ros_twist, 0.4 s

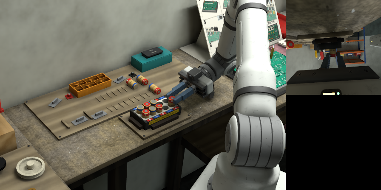R 384 -265 58, 34 90 -27, -94 35 0, 21. Camera -92 792 848, 40 -72 -56, -86 -51 5

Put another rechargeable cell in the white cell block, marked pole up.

twist: {linear: {x: 0.001, y: -0.001, z: -0.017}, angular: {x: 0.00, y: 0.00, z: 0.00}}
gripper: {position: 0.031}
